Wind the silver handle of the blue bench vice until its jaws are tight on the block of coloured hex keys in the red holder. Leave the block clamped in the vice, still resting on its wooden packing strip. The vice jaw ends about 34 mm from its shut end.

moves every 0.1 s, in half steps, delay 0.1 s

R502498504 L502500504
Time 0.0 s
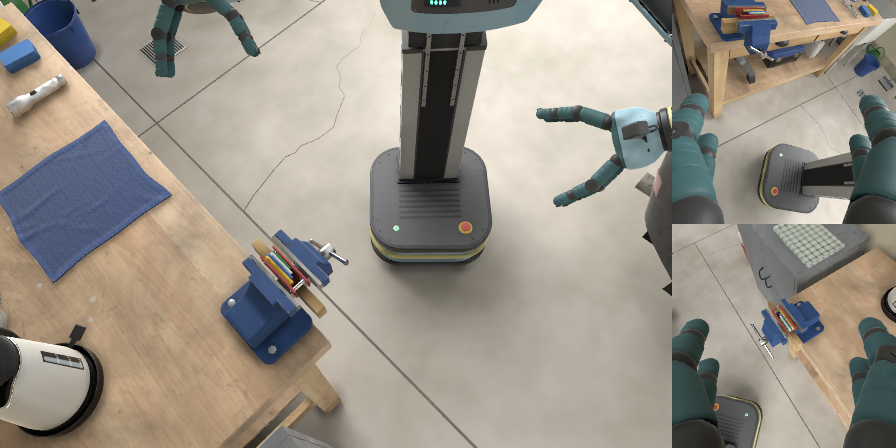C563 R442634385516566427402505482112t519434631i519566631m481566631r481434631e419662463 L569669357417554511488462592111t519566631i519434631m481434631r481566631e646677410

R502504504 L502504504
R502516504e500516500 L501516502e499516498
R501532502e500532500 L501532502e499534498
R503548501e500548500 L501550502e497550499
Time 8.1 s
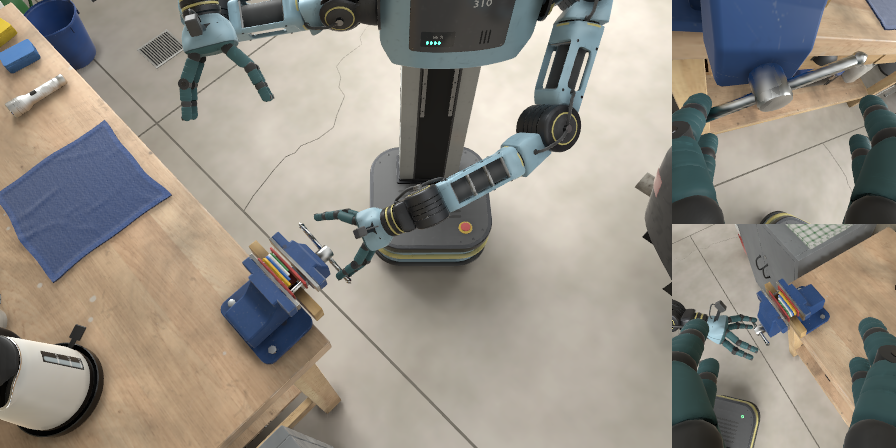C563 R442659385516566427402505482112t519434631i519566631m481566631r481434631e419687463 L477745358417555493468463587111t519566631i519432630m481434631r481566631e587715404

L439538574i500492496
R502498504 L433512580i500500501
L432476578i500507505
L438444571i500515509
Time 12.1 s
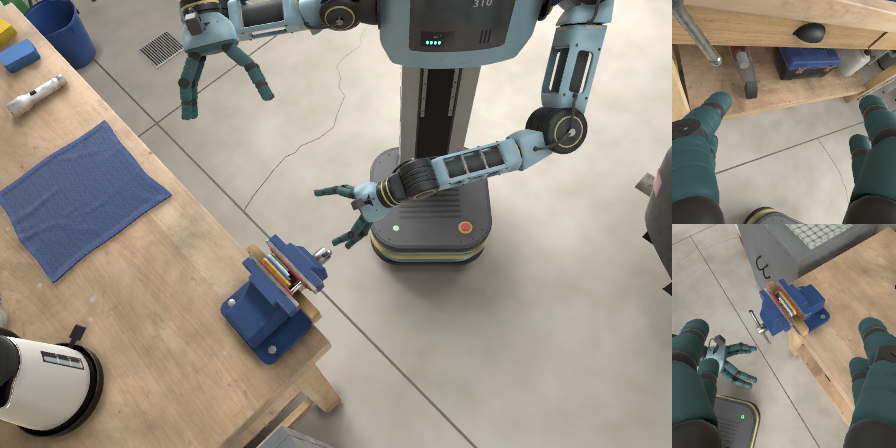C563 R442659385517566427402505482112t519434631i519566631m481566631r481434631e419687464 L478752379417556492466462586101t519566631i519449635m481434631r481566631e594723409

L555488550
hold
L508498512
Li500498499
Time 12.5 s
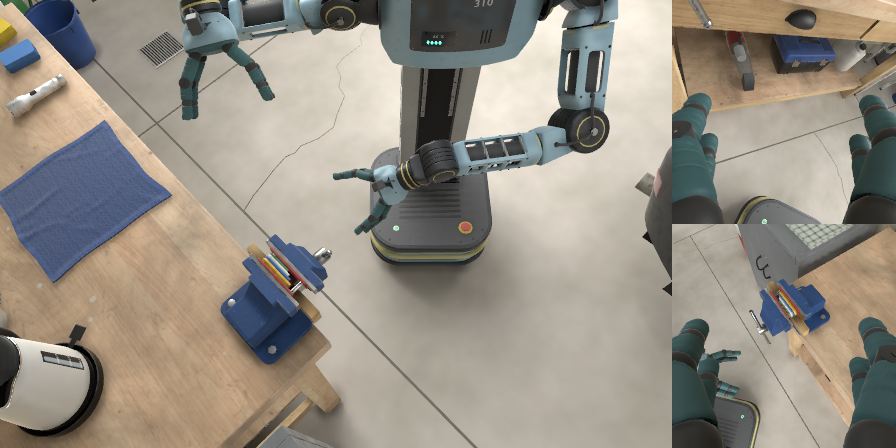C563 R442659385516566427402505482112t519434631i519566631m481566631r481434631e419687464 L487750386417556492467462586111t519566631i519435632m481434631r481566631e606727411

hold
hold
hold
hold
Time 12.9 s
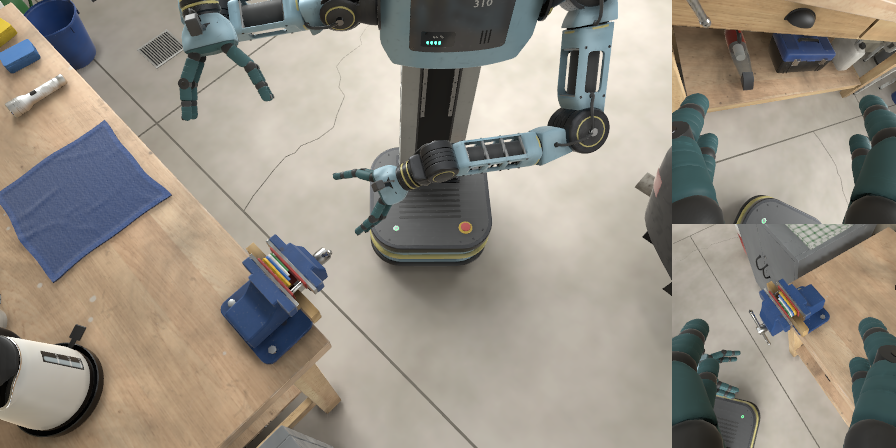C563 R442659385516566427402505482112t519434631i519566631m481566631r481434631e419687463 L487751387417556493467462586111t519566631i519434631m481434631r481566631e606727411

hold
hold
hold
hold
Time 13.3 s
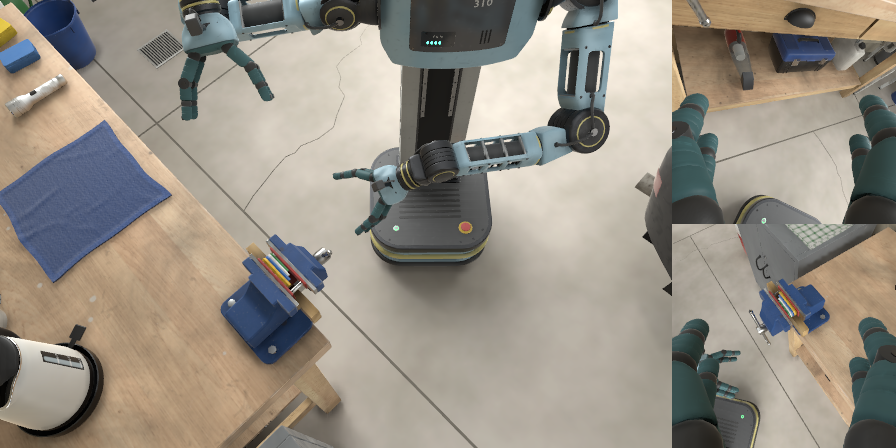C563 R442659385516566427402505482112t519434631i519566631m481566631r481434631e419687463 L487751387417556493467462586111t519566631i519434631m481434631r481566631e606727411

hold
hold
hold
hold
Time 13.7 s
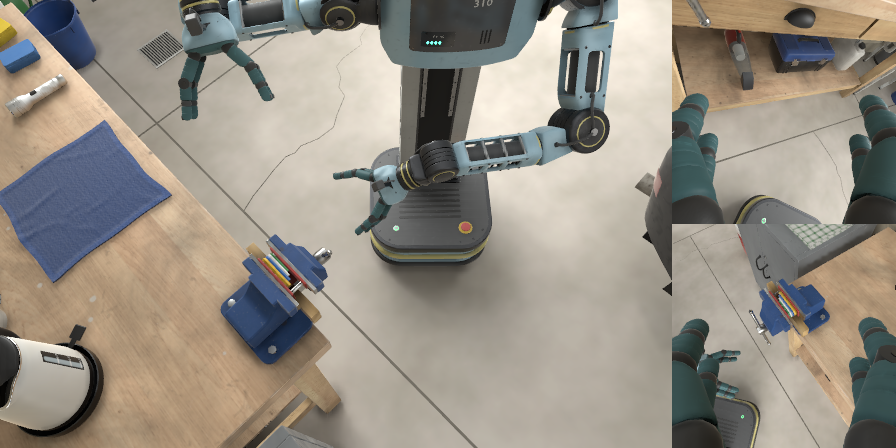C563 R442659385516566427402505482112t519434631i519566631m481566631r481434631e419687463 L487750387417556493467462586111t519566631i519434631m481434631r481566631e606727411

done
